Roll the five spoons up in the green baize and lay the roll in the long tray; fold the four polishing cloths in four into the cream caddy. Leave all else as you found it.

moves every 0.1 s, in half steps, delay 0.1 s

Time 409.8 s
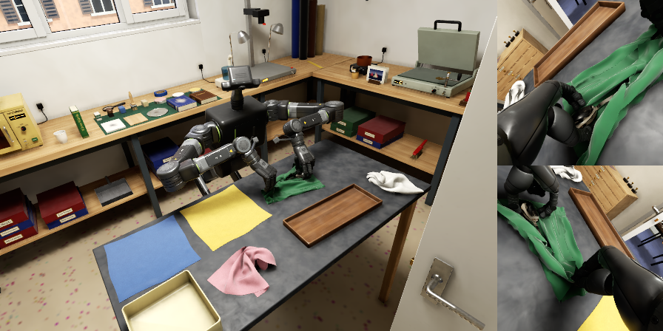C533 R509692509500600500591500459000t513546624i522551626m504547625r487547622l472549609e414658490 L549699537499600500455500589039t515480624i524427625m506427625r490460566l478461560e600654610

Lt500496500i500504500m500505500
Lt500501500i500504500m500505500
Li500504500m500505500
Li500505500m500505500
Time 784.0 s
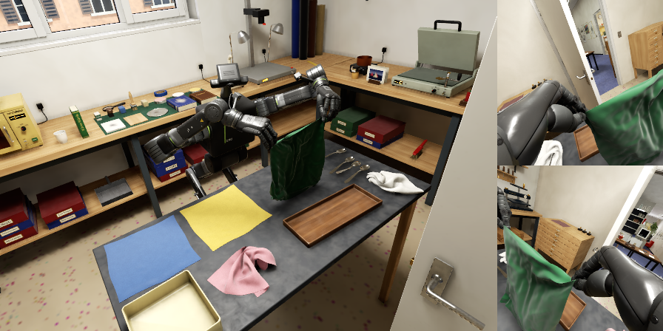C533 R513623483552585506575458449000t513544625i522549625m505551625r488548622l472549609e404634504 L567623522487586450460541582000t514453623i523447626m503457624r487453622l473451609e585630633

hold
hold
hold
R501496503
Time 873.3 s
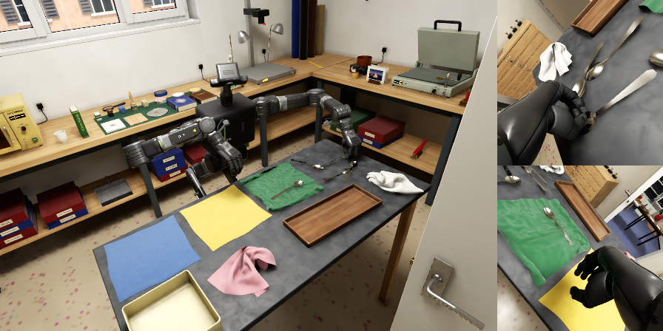C533 R473675520500600500583500444021t515529624i521564625m504565625r488565621l472566610e377643512 L612699570499600503464496593000t516458621i523445624m506444623r490458556l478458551e588656667

Lt502487495i499509497m500507497
Lt503485494i498510496m500508497
L499500502t503484493i498511496m500510496
L499498502i497511496
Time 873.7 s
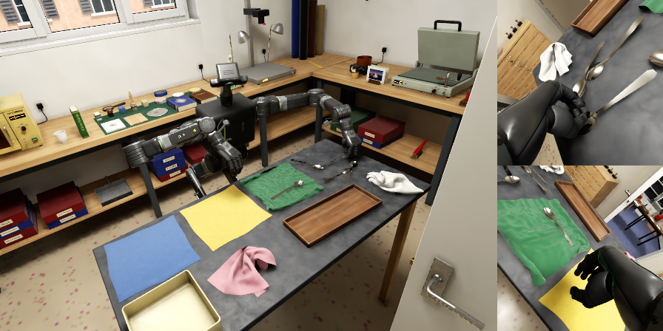C533 R473675520500600500583500444021t515529624i521564625m504565625r488565621l472566610e378643512 L612699570499600503464496593000t516457621i524446625m506445624r489457556l478458551e588656667

L499496502t503484493i497512496
L497494501t503483493m499510496
L497490501t503486494i498510496m499508497
L497486501t502489496i499508497m499506498
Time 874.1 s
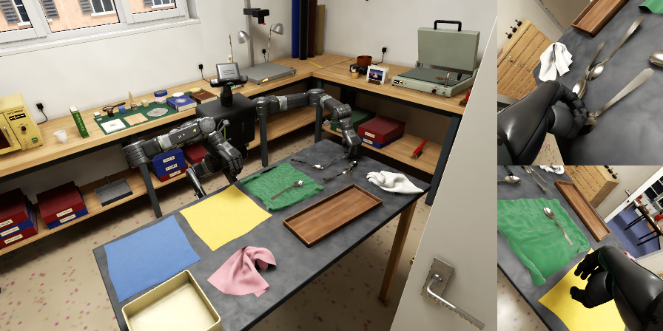C533 R473675520500600500583500444021t515529624i521564625m504565625r488565621l472566610e378643512 L612699570499600504464496593000t516457622i522446625m506446624r489457556l478458551e588656667

L498480499
L496476499m500504498
L496474499t502486495i499509497m500505498
L496476500
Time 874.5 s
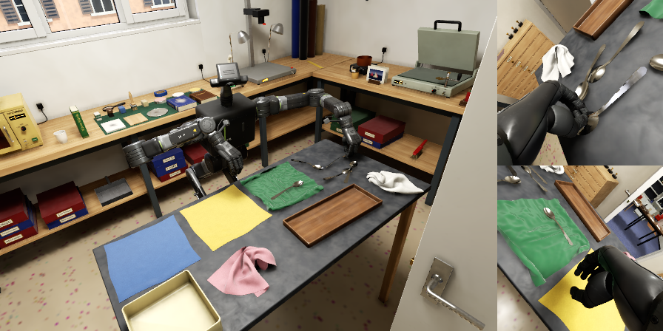C533 R473675520500600500583500444021t515529624i521564625m504565625r488565621l472566610e378643512 L611696570499600504464496593000t516458622i523446625m506447624r489457556l478458551e588656667

L496478500
L496484499
L498488499t502486494i498510496
hold
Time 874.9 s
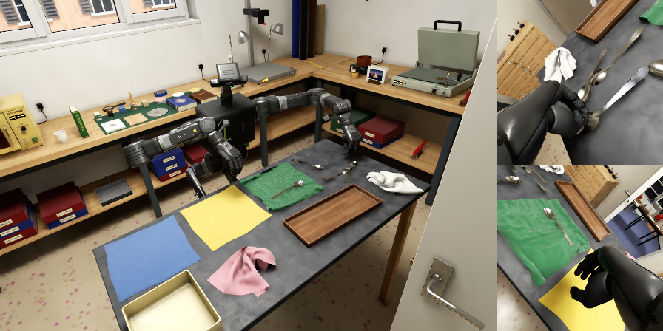C533 R473675520500600500583500444021t515529624i521564625m504565625r488565621l472566610e377643512 L611692569499600504464496593000t517458623i524446626m506447624r489457556l478458551e588655666

hold
L497496501
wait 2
L491494495
L483488487502498501500
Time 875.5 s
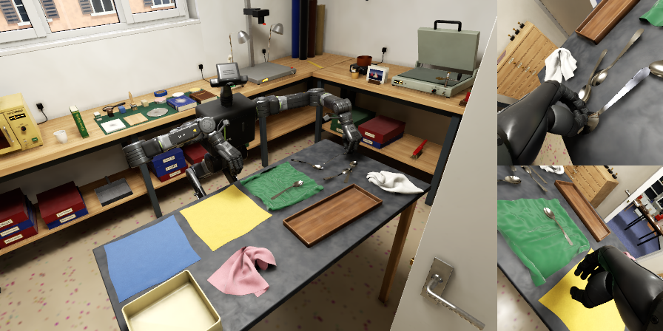C533 R473675520500600500583500444021t515529624i521564625m504565625r488565621l472566610e377643512 L611692569499600503464496593000t517458623i524447626m506447624r489457556l478458551e588655666

L471480476
L458472465504496501500e507482464
L444468455506494502500
L436466448507494503500
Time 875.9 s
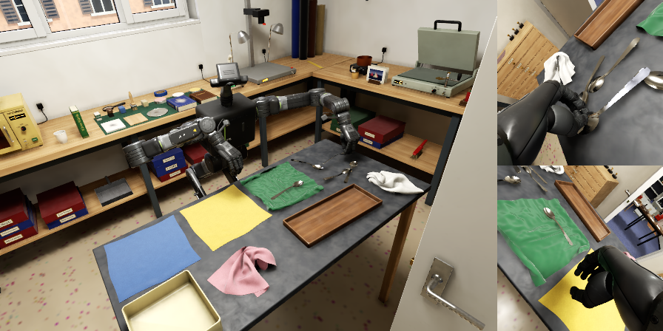C533 R473675520500600500583500444021t515529624i521564625m504565625r488565621l472566610e378643512 L605688564498600505462494592000t517458623i524447626m506447624r489457556l478458551e590652659

L431470444507494503500
L429478443507494503500
L428488443507494505500e500482427
L428494443507496505500e496480426
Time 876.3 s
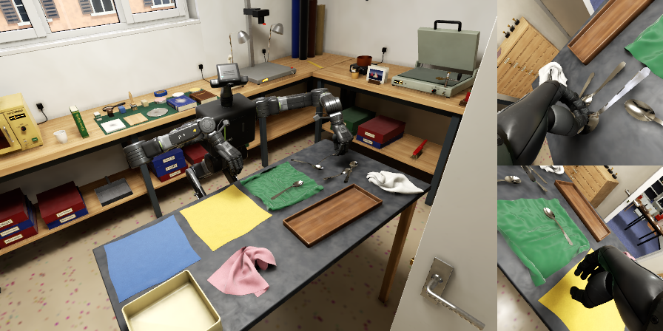C533 R473675520500600500583500444021t515529624i521564625m504565625r488565621l472566610e378643512 L591684553496599510458489590000t517458623i524447626m506447624r489457556l478458551e590648645

L426498442507496505500t503484493i497511495e492480424
L426498442507496503500
L427498445507496503500
L426498442507496503500
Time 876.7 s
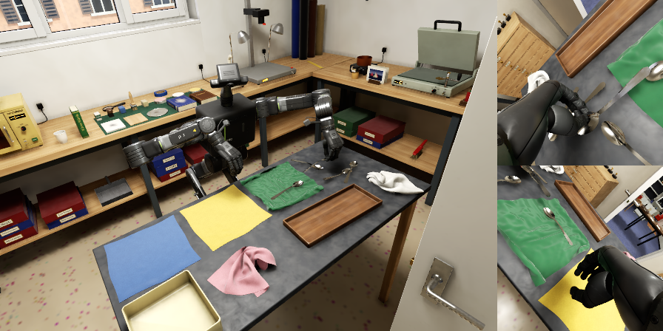C533 R473675520500600500583500444021t515529624i521564625m504565625r488565621l472566610e378643512 L579683543493599515456484589000t517458623i524447625m506447624r489457556l478458551e589645634

L426498442507496505500
L428498443507496505500
L431498446505496504500e467486423
L434502449505496504500e465486429
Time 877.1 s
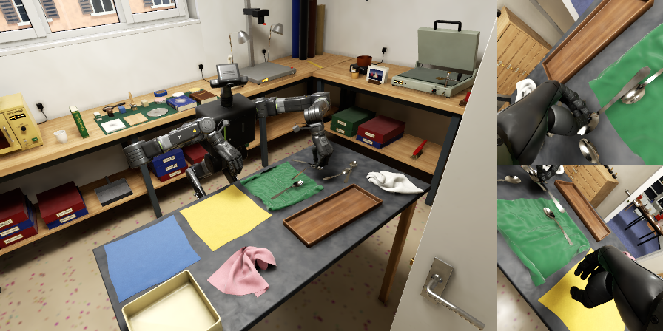C533 R473675520500600500583500444021t515529624i521564625m504565625r488565621l472566610e378643512 L564683532490598520454478586000t517458623i524447625m506447624r489457556l478458551e584644617

L442504457507498505500t503483492i497512495
L448510461507498505500
L459512467507498505500
L465516474507500505500t504482492
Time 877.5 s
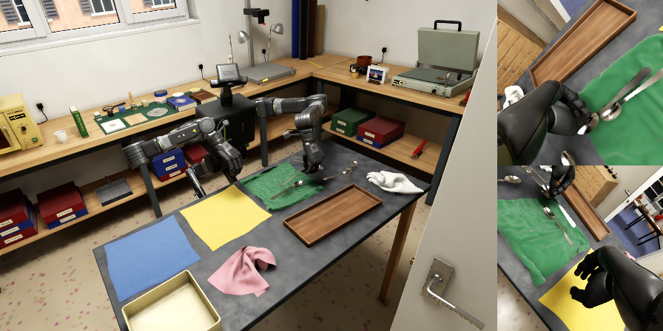C533 R473675520500600500583500444021t515529624i521564625m504565625r488565621l472566610e378643512 L552685522487596524454472584000t517458623i525447625m506447625r489457556l478458551e577642605

L469514480507500505500i496513494m500506497
L474514484506500502500t503481491
L482508487504500501500t503481491
L490506492
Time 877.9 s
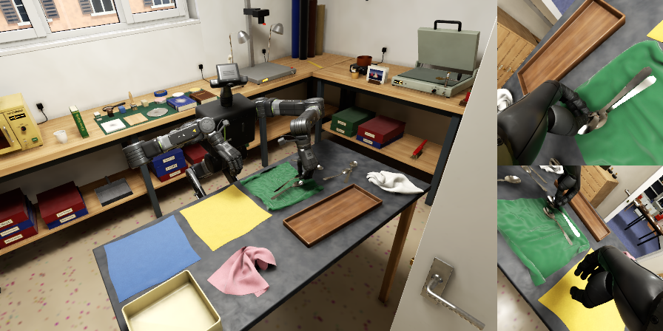C533 R473675520500600500583500444021t515529624i521564625m504565625r488565621l472566610e378643512 L545688517484594529454467582000t518458623i525447625m507447625r489457556l478458551e571643596

L494500498
hold
Lt504480490i495514494
Lm499507497
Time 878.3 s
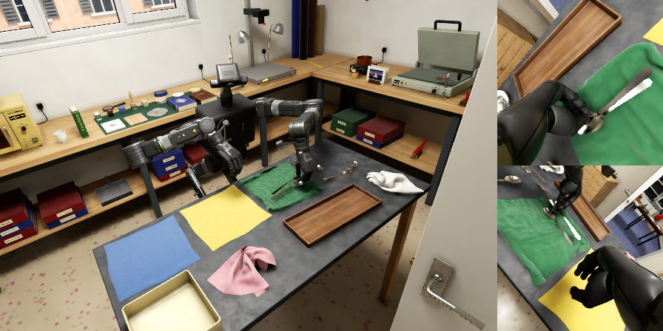C533 R473675520500600500583500444021t515529624i521564625m504565625r488565621l472566610e378643512 L544689516484594530454466582000t518458622i525447625m507447625r489457556l478458551e571644595

L501498503t504479490
hold
hold
hold
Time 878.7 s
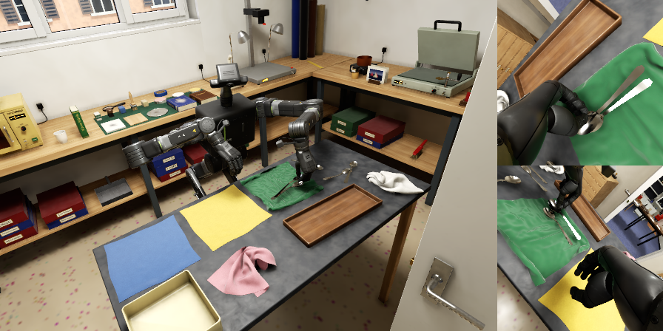C533 R473675520500600500583500444021t515529624i521564625m504565625r488565621l472566610e378643512 L544689516484594530454466582000t518457622i523446626m507448624r489457556l478458551e571644595

hold
L502498505
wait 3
L499498502499502502500
L499500502499504502500
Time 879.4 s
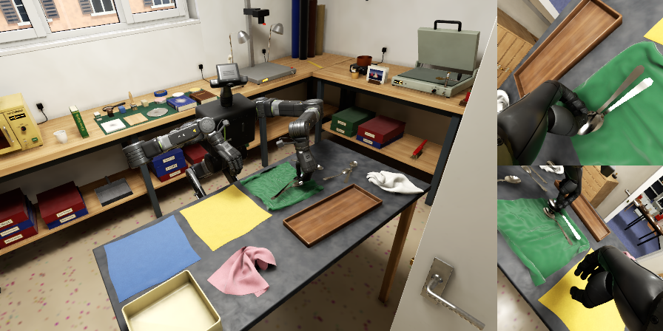C533 R473675520500600500583500444021t515529624i521564625m504565625r488565621l472566610e378643512 L544689517484594530454466582000t518457622i523446626m507448624r489457556l478458551e571644596

L501504503499506504500
L501508503498508506500
L500510504497512507500
L500512504497514507500
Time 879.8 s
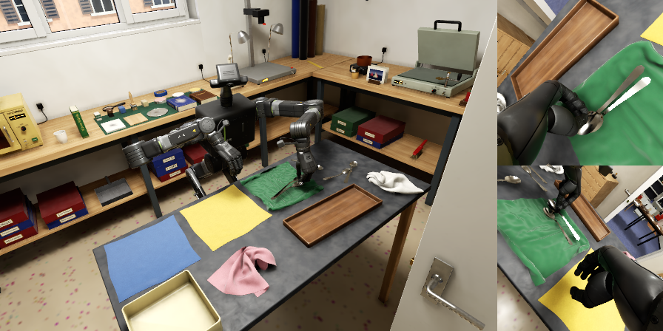C533 R473675520500600500583500444021t515529624i521564625m504565625r488565621l472566610e378643512 L544691516483594530459466585000t518457622i523446626m507448624r489457556l478458551e572646597

L503512503496512505500
L501512503496508505500
L501510503499506504500
L499506502499506504500
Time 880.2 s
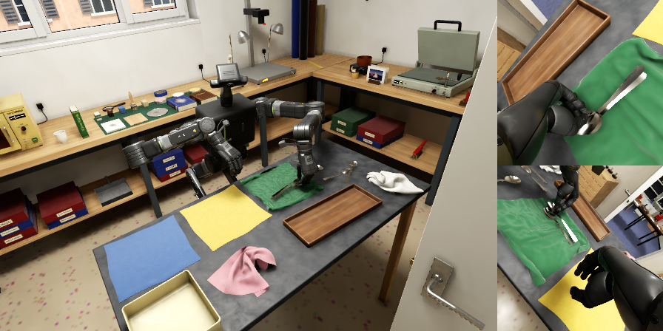C533 R473675520500600500583500444021t515529624i521564625m504565625r488565621l472566610e378643512 L544693517481594529467466588000t518457622i523446626m507448624r489457556l478458551e574649598

L499504502
hold
L500500504
hold
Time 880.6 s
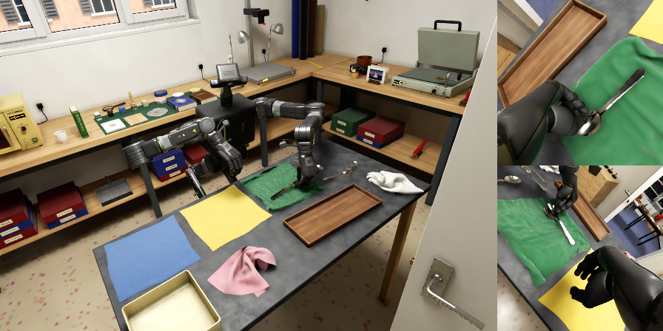C533 R473675520500600500583500444021t515529624i521564625m504565625r488565621l472566610e378643512 L544694516481594529469466589000t519456622i523445626m507448625r489457556l478458551e574650598

Lt501480490i497516493
hold
hold
hold
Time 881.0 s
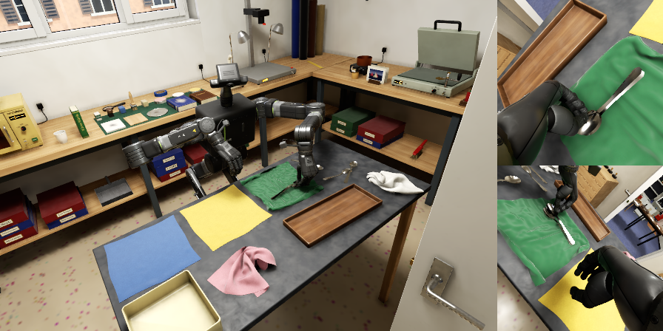C533 R473675520500600500583500444021t515529624i521564625m504565625r488565621l472566610e378643512 L544695517481594529469466589000t519456622i521445626m507448625r489457556l478458551e574650598

hold
L501500503
hold
L501502503501500498500t500481490
L499502502
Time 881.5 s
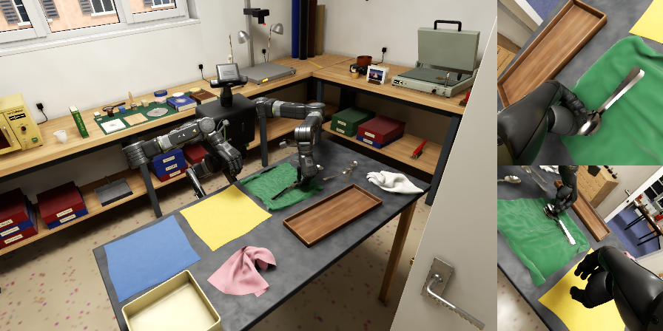C533 R473675520500600500583500444021t515529624i521564625m504565625r488565621l472566610e378643512 L544695517481594529469466589000t519456622i521445626m507448625r489457556l478458551e574650598

L499502504501502498500
L499502504
hold
L501500503
